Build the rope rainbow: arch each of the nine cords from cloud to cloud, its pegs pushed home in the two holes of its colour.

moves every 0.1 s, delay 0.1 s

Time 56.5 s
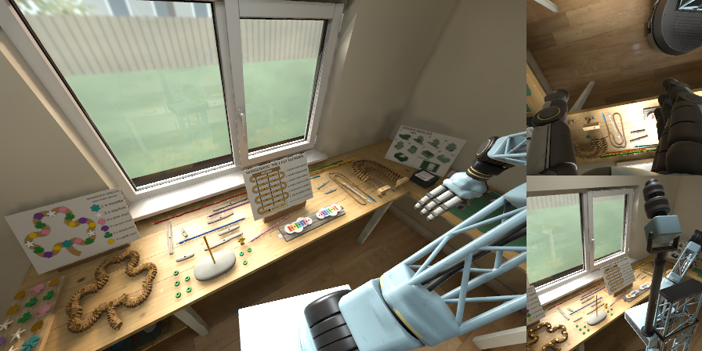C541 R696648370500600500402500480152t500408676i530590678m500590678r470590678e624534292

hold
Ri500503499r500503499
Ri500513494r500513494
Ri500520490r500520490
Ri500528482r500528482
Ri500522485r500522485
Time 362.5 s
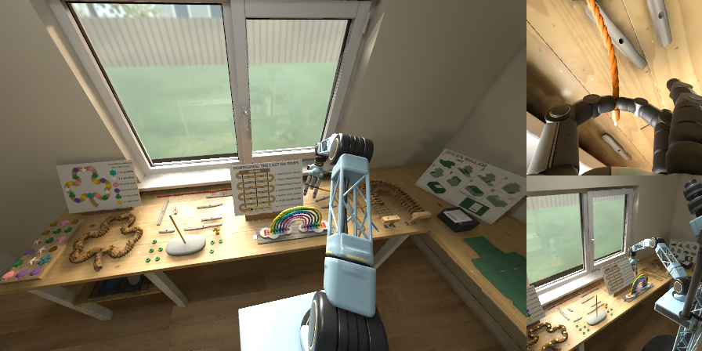C541 R591714470494599488459487410000t500490658i530595676m500514660r470599675e582587380

hold
Rr500498501
hold
hold
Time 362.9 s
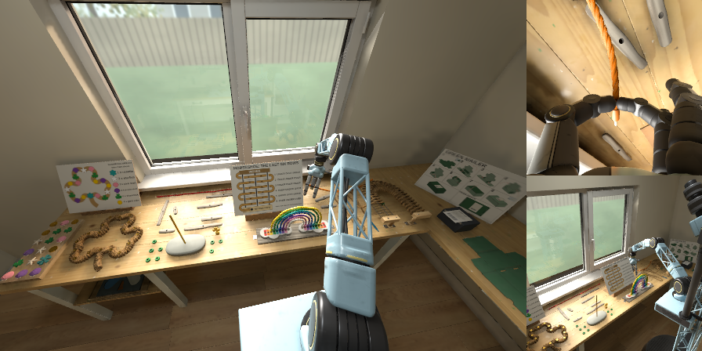C541 R591714470494599488459487410000t500490658i530594676m500514660r470596676e582587380

hold
hold
hold
hold
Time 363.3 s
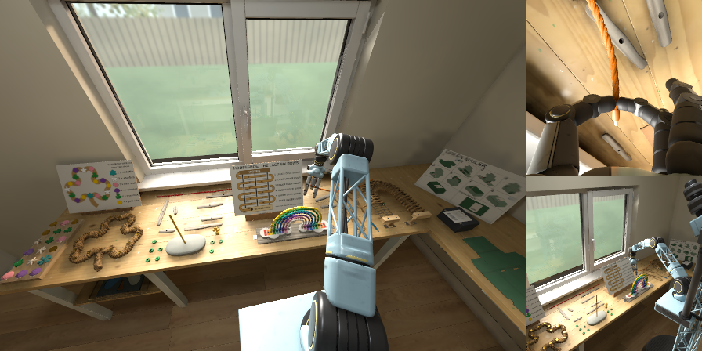C541 R591714470494599488459487410000t500490658i530594676m500514660r470595676e582587380

hold
hold
R500490503501499499500
R499477507501498497500
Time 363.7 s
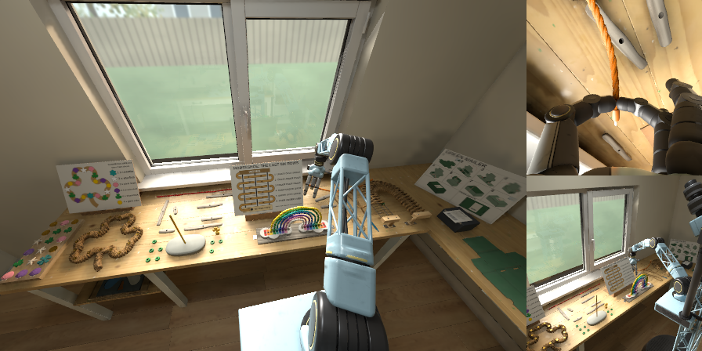C541 R591714470494599488459487410000t500490658i530594676m500514660r470595676e582587380

R498459512501497494500
R497446516501497492500
R496434519501496490500
R495428519501495489500
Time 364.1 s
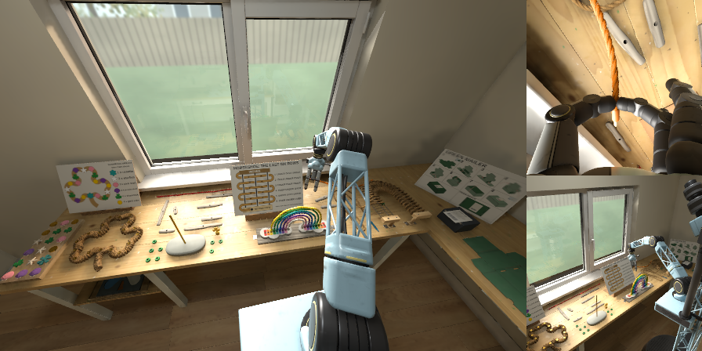C541 R590698475502599490462491408000t500490658i530594676m500513659r470595676e577580378

R492425520502494488500
R491425518503494487500t500516489m500476484
R489425516504494487500
R488425515505494487500e470481491
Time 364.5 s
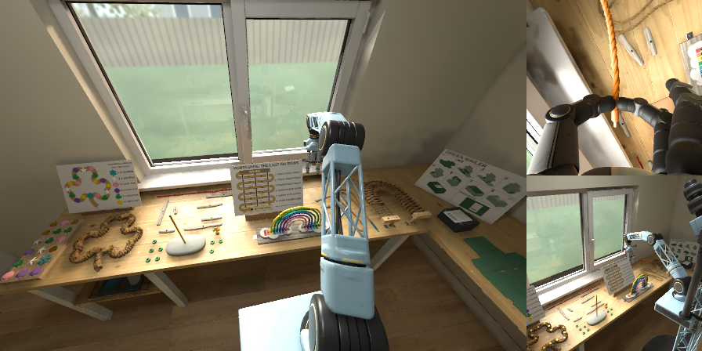C541 R588667483519598494469501405000t500490658i530595676m500513659r470595676e566571375

R487426514505494487500m500475484e470482490
R484426513506494487500e473482490
R484426508506494488500e475479487
R485427501506495489500
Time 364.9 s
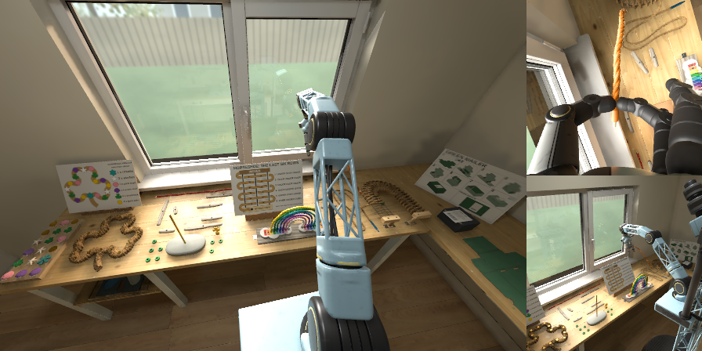C541 R583635489536593505479513403000t500491658i530595676m500513659r470595676e555562370

R485428490505496491500
R486431478503496493500
R490440463499498496500
R494451450496500498500
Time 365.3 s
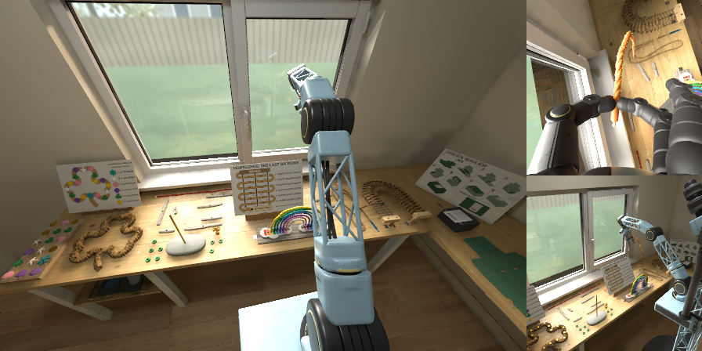C541 R577604486547587514488522403000t500491658i530594676m500513659r470595677e547549360

R499469439494501500500
R503484432491502501500
R507502430489503501500
R508516434489503501500
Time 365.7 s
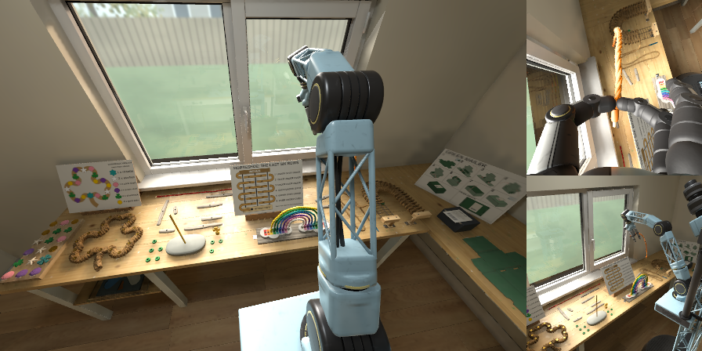C541 R576589461548587508488516402000t500491658i530595676m500513659r470595677e547531340

R506525441490501500500
R501529449491498499500
R491534458494493495500
R481537464496488491500
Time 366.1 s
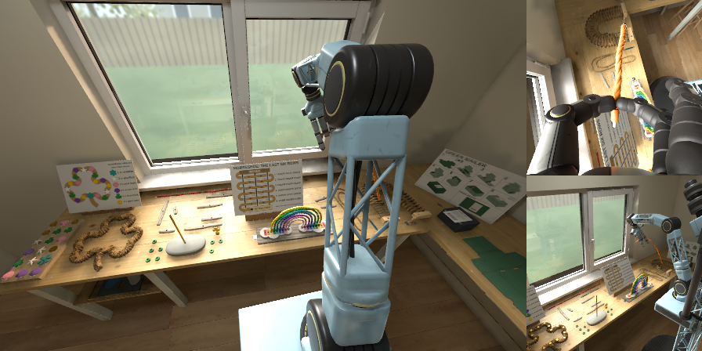C541 R579598435549587497488504401000t500491658i530595676m500513660r470595677e548521323

R473537466497485489500
R471537467499483488500
R472537465500482487500
R472535462501483488500
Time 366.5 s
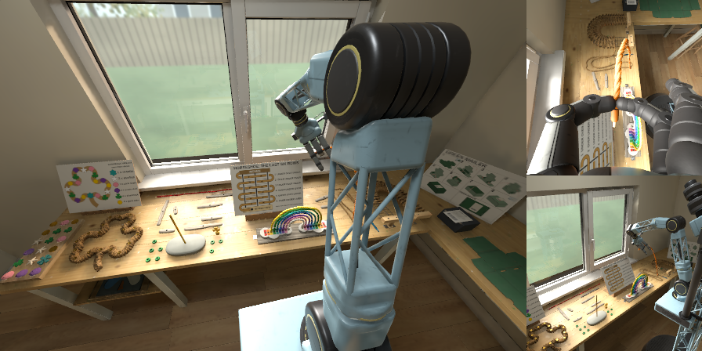C541 R570614421561579506510501400000t500491658i530595676m500513660r470595677e544516310

R472537463502486488500
R472539466503489488500
R467543472503493487500
R463546478504497486500
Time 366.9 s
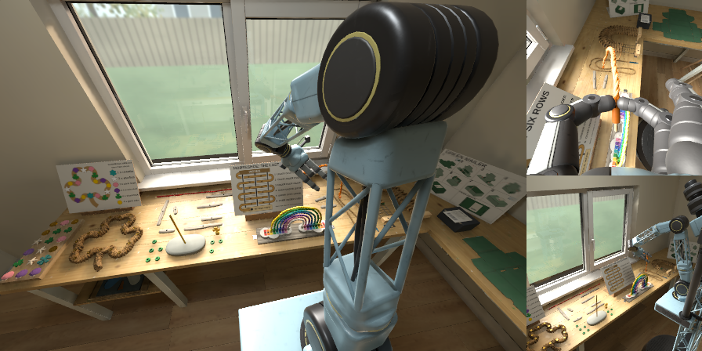C541 R558629406572566524531500405002t500489659i530595676m500515661r470595677e540514303

R464545484504500486500
R467542487504501487500
R469540488504501488500
R471539490504500488500
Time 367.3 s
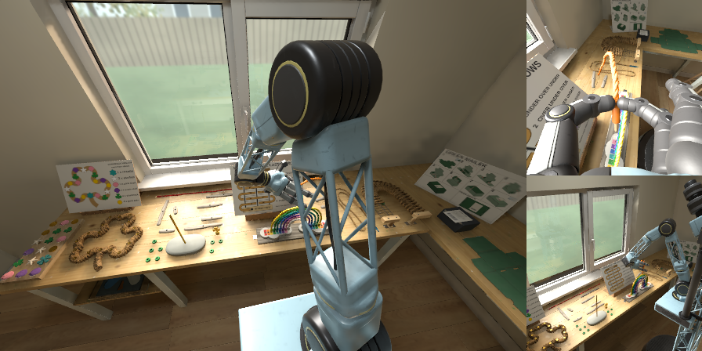C541 R543647398582549529534500406002t500489659i530595676m500515661r470595677e524522318

R473538491504500488500
R475537490504501489500
R476537491503501489500
R477537491503501489500
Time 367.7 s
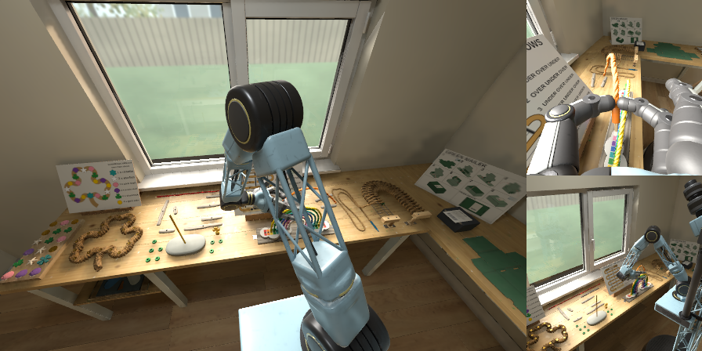C541 R532663393589532532533500406002t500489659i530595676m500515661r470595677e505538333

R478538491504500489500
R479539492504500489500
R481539493504500490500m500473482
R483540494503500491500
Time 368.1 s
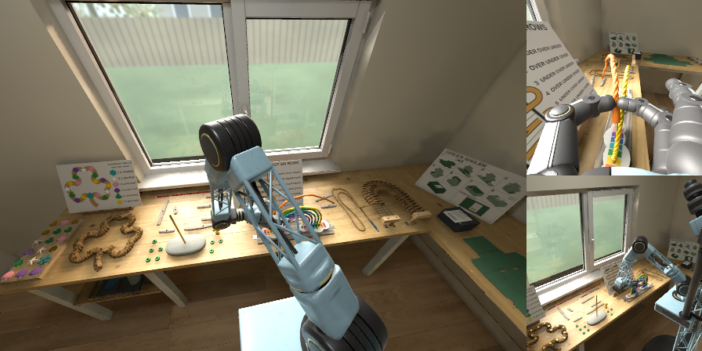C541 R522679390593515532532500405002t500489659i530595676m500515661r470595677e485559343

R486538494502500493500
R489536496501500496500
R494531497
R496525498
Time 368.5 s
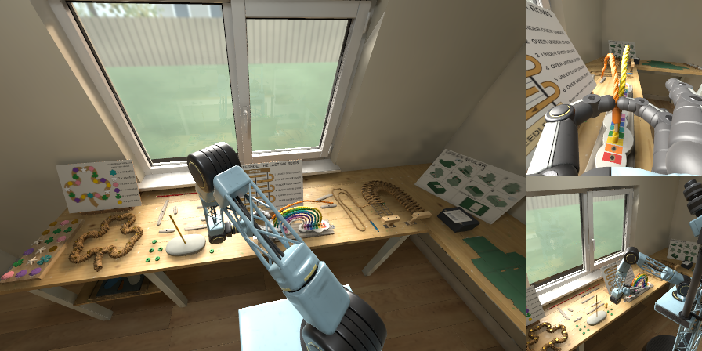C541 R516695387595504532532500405002t500489659i530595676m500515661r470595677e472580348

R497517499
R499510499
R500504500
hold
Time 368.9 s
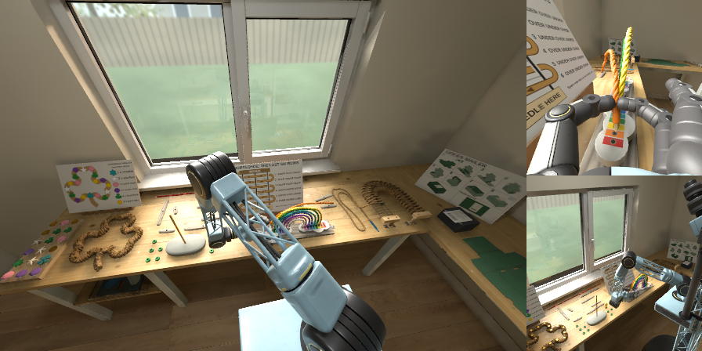C541 R514703387595504532532500405002t500489659i530595676m500515661r470595677e469588350

hold
R501500500
hold
hold
R501500500
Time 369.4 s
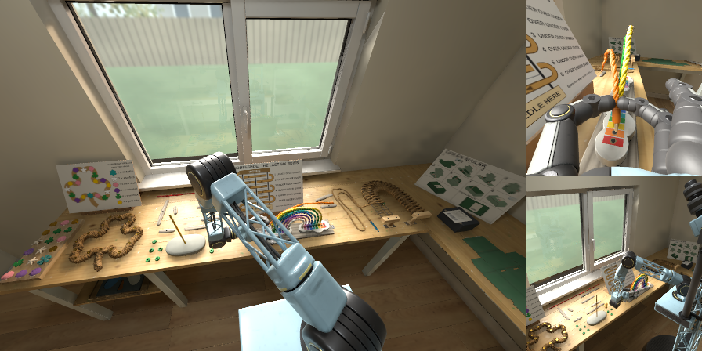C541 R515704387595504532532500405002t500489659i530595676m500515661r470595677e469588350

hold
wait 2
R501500500500497499500
R501500501500494500500
R501500501500490500500
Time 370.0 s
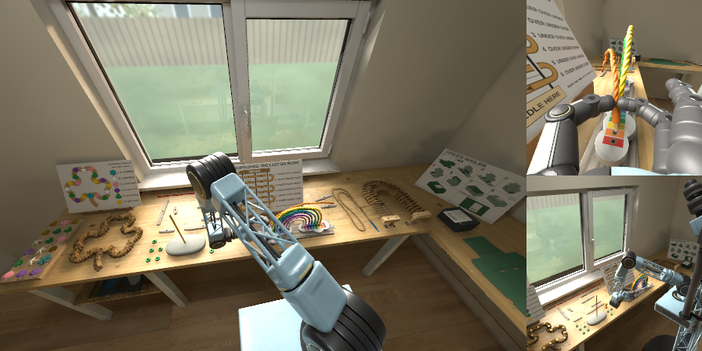C541 R515704387594504534534500406002t500489659i530595676m500515661r470595677e468588349

R501501501500486500500
R501502501500482500500
R501501502500480500500
R502501503500479500500
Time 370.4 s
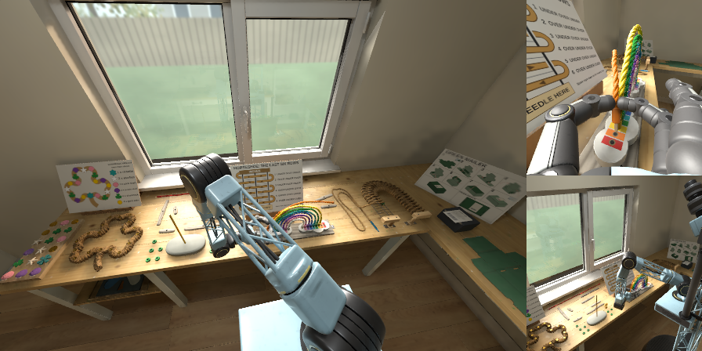C541 R515704388586504551551500414002t500489659i530595676m500515661r470595677e465587345

R502502503500479500500
R502502502500479500500e490504490
R502502503500479500500
R502502504500480501500
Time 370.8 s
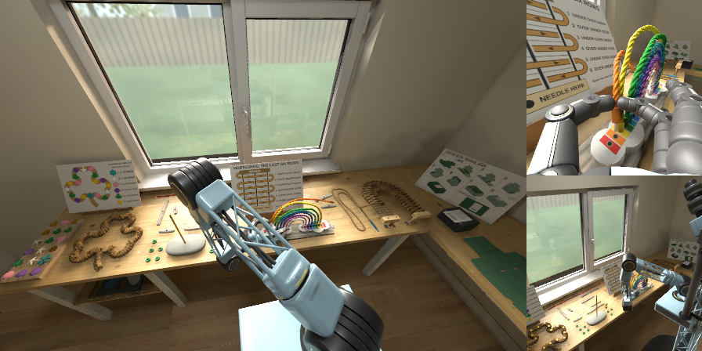C541 R515705390566504575575500434002t500489659i530595676m500515661r470595677e460587340

R502502503500483500500
R503502503500488500500
R502502503500492500500
hold
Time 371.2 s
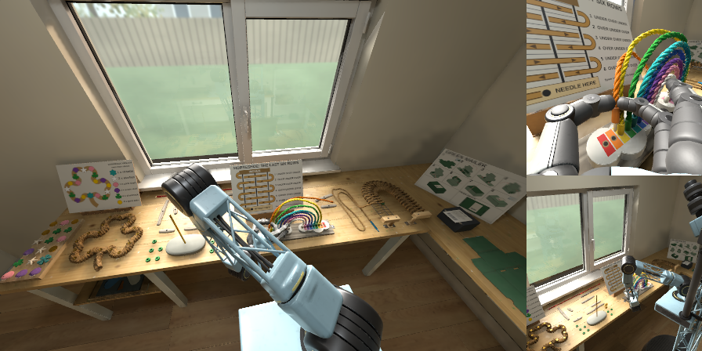C541 R515705391546504589589500454002t500489659i530595676m500515660r470595677e457590337

R501501502501498500500
hold
hold
hold
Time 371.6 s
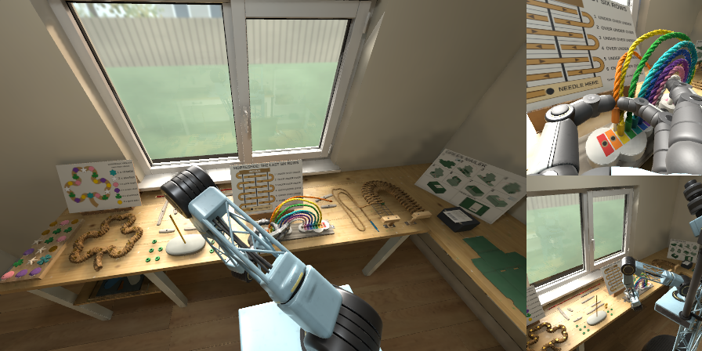C541 R515705391542504590591500458002t500489659i530595676m500515660r470595677e456591337

hold
hold
hold
hold
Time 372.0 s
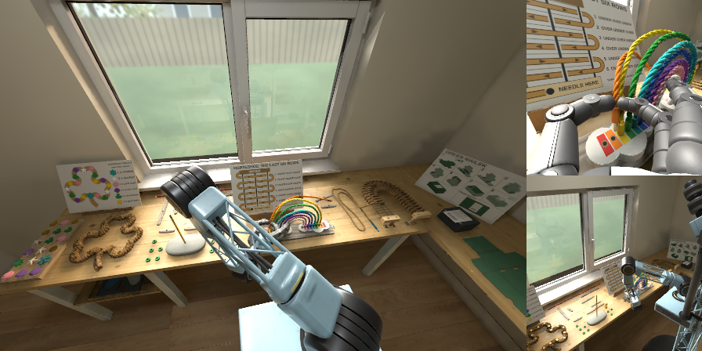C541 R515705391542504590591500458002t500489659i530595676m500515660r470595677e456591337

hold
hold
hold
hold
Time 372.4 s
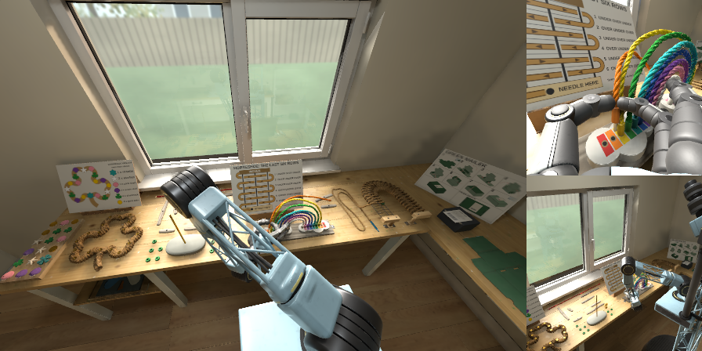C541 R515705391542504590591500458002t500489659i530595676m500515660r470595677e456591337

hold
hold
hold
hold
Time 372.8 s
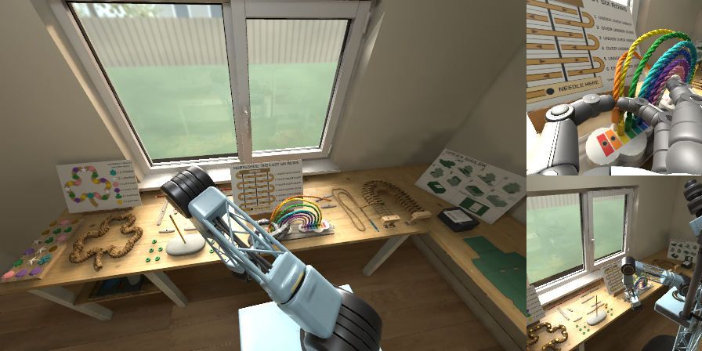C541 R515705391542504590591500458002t500489659i530595676m500515660r470595677e456591337

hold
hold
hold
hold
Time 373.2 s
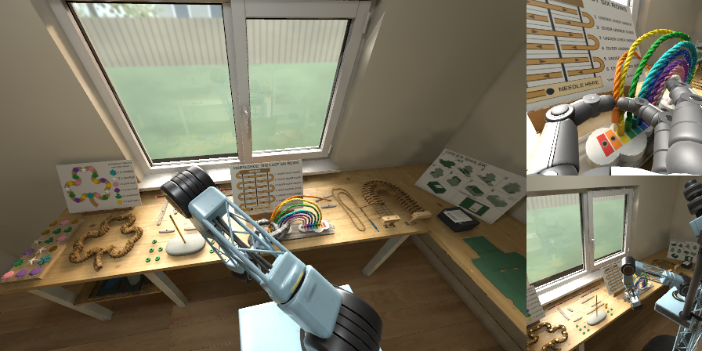C541 R515705391542504590591500458002t500489659i530595676m500515660r470595677e456591337

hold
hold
R498505500
R496509498
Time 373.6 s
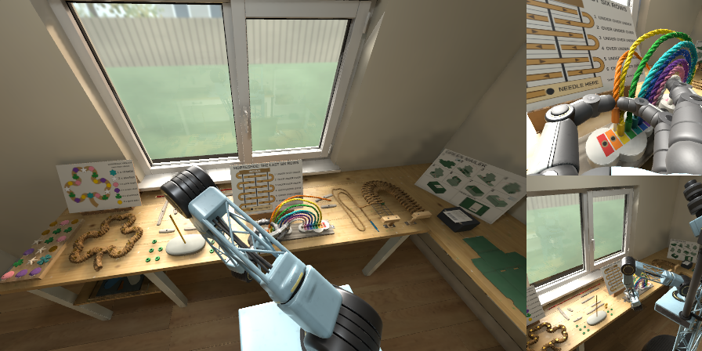C541 R515705391542504590591500458002t500489659i530595676m500515660r470595677e456591337

R497510500
R500509502
R502509504
R502509504
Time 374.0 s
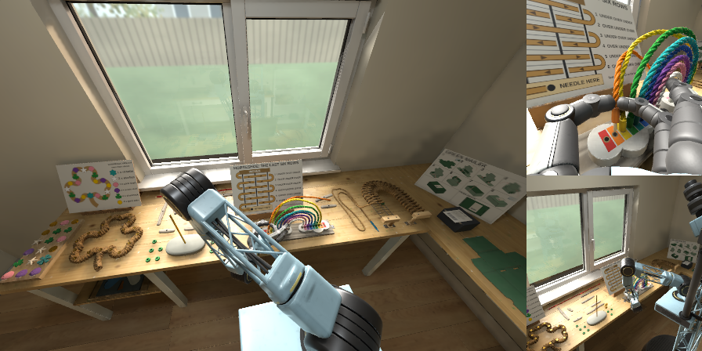C541 R514708391543503590591500457002t500489660i530595676m500515660r470595677e455594337

R502509503e502509507
R502509503
R501509503
R501509502
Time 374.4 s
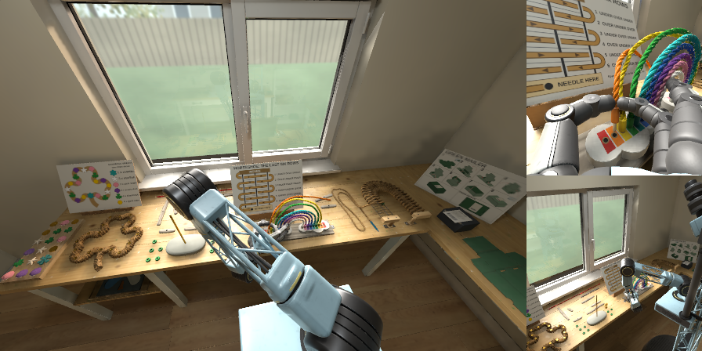C541 R515709392543503590590499457002t500489659i530595676m500515660r470595677e455596338

R501511502
R500512501501500502500
hold
hold
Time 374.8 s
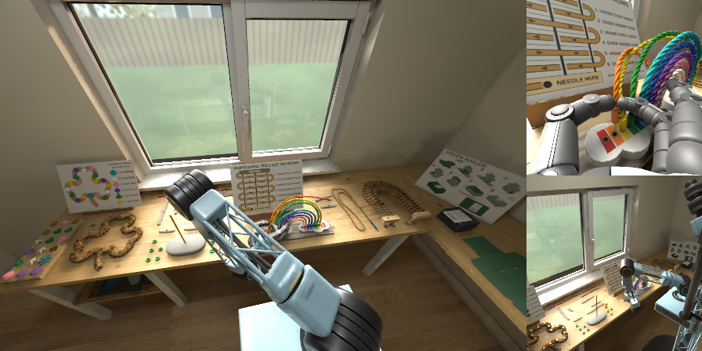C541 R515710392543503590590498457002t500489659i530595676m500515660r470595677e455597339

hold
hold
hold
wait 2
R500507501
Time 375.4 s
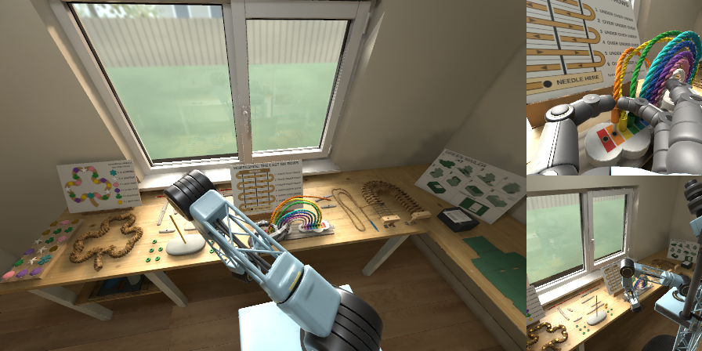C541 R515710392543503590590498457002t500489659i530595676m500515661r470595677e455597339

R500505501
R501502501
R501498500
R501495500
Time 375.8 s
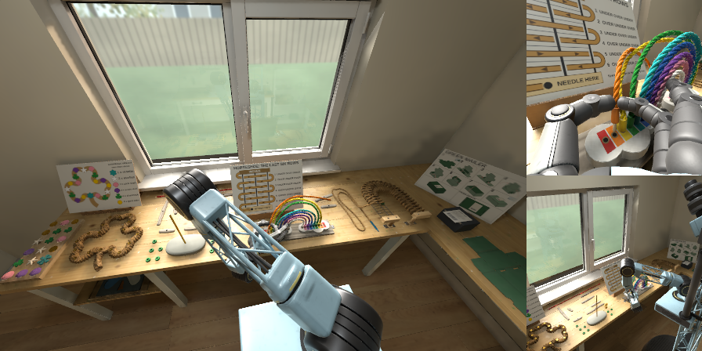C541 R515709392543503590590499457002t500489659i530595676m500515661r470595677e455596338

R501494501
R501494501
R501495501
R501497502
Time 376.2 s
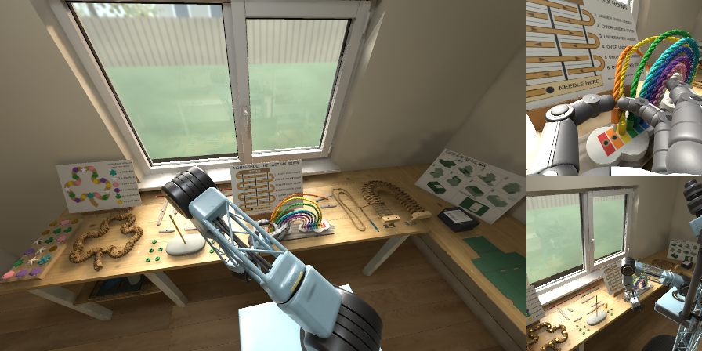C541 R515706391542504590591500458002t500489659i530595676m500515661r470595677e456593337

hold
R501500501t500515490i500498501m500477486r500498500
Rt500514490i500499500r500499500
Rt500516489m500475484
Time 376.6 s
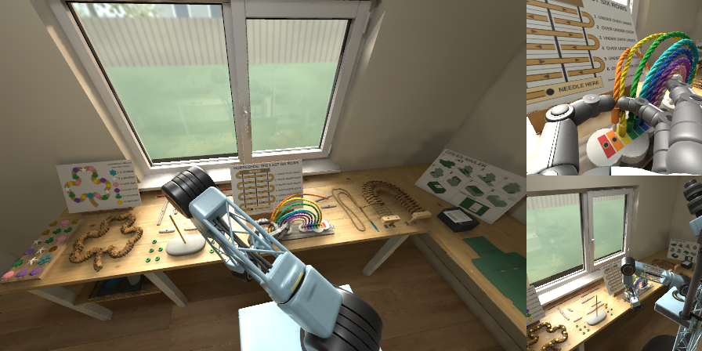C541 R515706391543503590590501457002t500490659i530594677m500515661r470593677e456592337

Rt500517488m500473482
Rt500517487i500501500
Rr500501500
hold
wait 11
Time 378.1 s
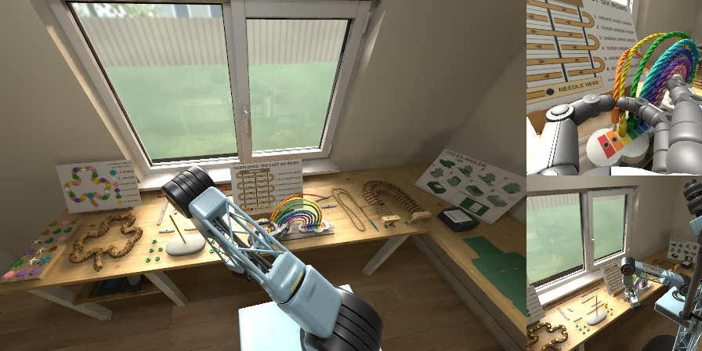C541 R515706391543503590590501457002t500490659i530594676m500515661r470595677e456592337

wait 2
R499503497
R498506493
R499508496
R500508500
R501508502
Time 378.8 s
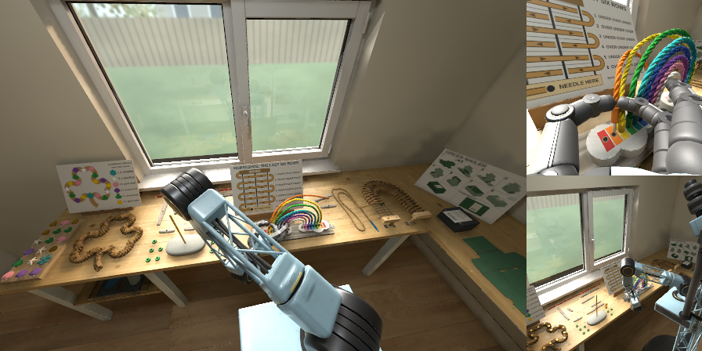C541 R515707390543503590590500457002t500490659i530594676m500515661r470595677e455594337

R501508502499500500500
R501508502
R501508502
R501508502
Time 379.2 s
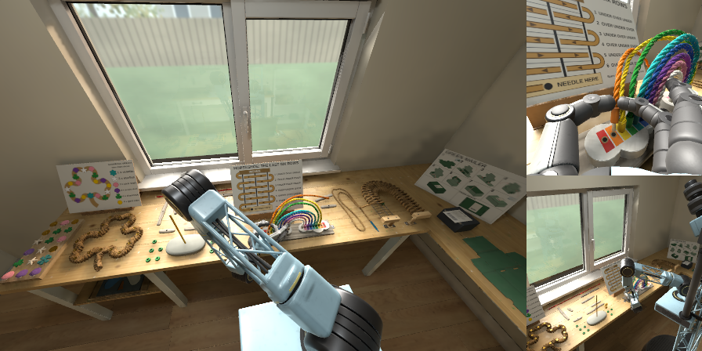C541 R515709391543503590590499457002t500490659i530594676m500515661r470595677e455596338

R501508502
R501509501
R500511500
hold
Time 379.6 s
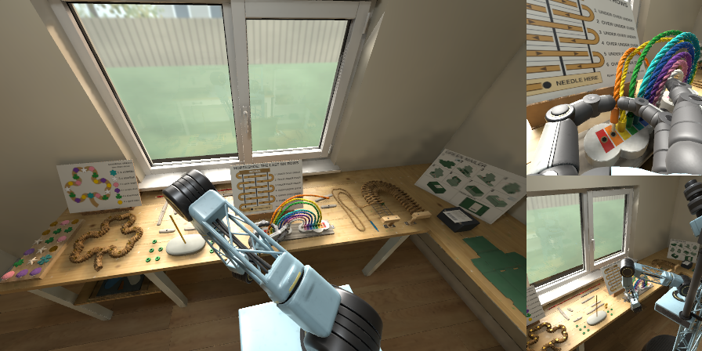C541 R515710392543503590590499457002t500490659i530594676m500515661r470595677e455597338

hold
hold
R500505500e502504504
R500502500
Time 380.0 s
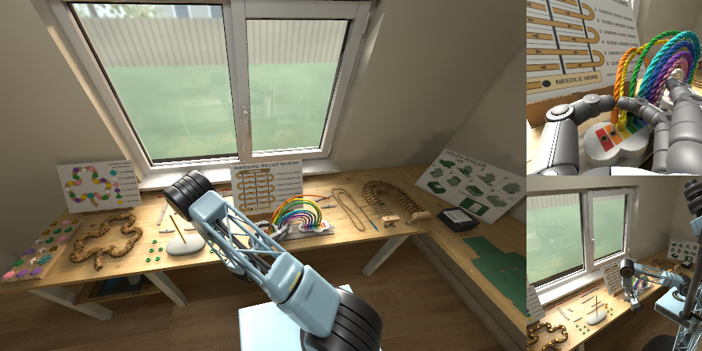C541 R515710392543503590590498457002t500490659i530594676m500515661r470595677e454597338

R501498500
R501493500
R501492500
R501493501
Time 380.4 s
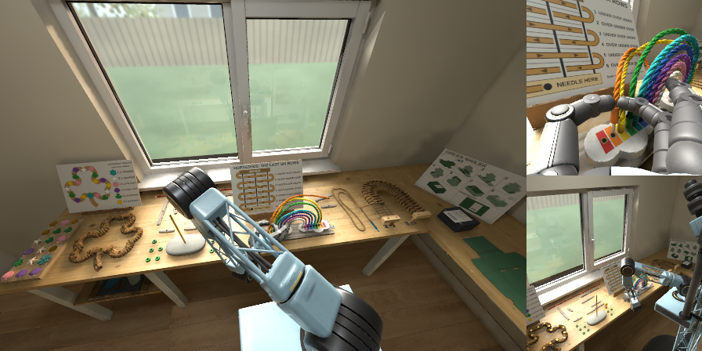C541 R515708391543504590590499457002t500490659i530594676m500515661r470595677e456594338

R501496501
Rt500516488m500475483r500499500
Rt500513491i500497501m500479487r500497501
Rt500509493i500496501m500484491r500496501
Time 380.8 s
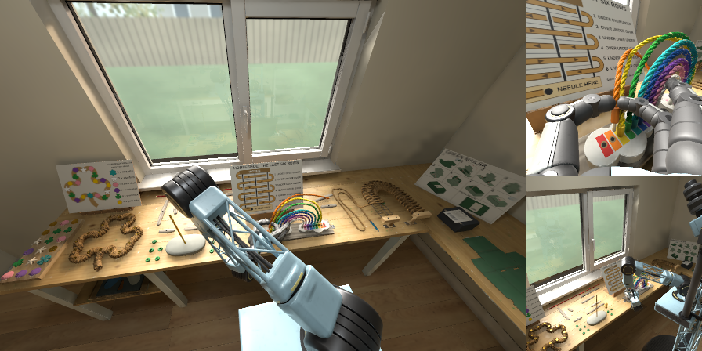C541 R516706391543504590590500457002t500490659i530594676m500515661r470594677e456592337

Rt500509494i500498501m500486492r500499500
Ri500501500r500501500
hold
R500501500i500502499r500502499
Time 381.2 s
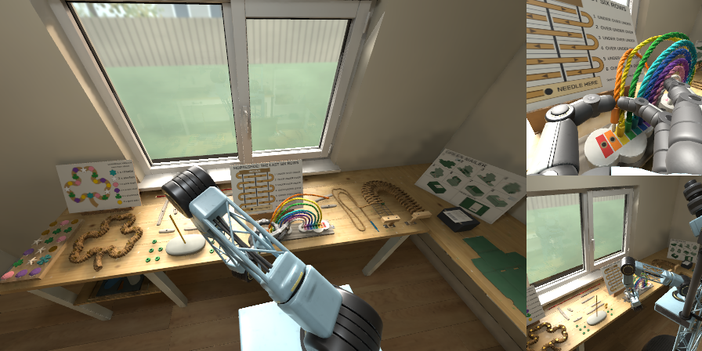C541 R516706391543504590590500457002t500490659i530593677m500515661r470593677e456592337

R498504497500500499500
R496508495499500498500
R497508498499500498500m500484491
R500507501500500499500t500511492m500482489r500501500
